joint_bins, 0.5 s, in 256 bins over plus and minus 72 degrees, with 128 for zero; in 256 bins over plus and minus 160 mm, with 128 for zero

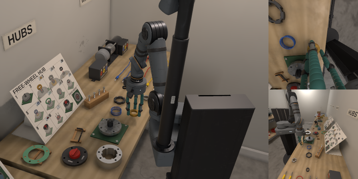R joints -79 61 20 137 -7 27 -4, 330 233 59, 0 0 -100, 27 -96 0, 50. Torso joints 778. Base. Camera -899 435 1013, 83 -13 -55, -11 -99 7

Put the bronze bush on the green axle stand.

113 109 115 118 123 154 138 81 128 128 128 128
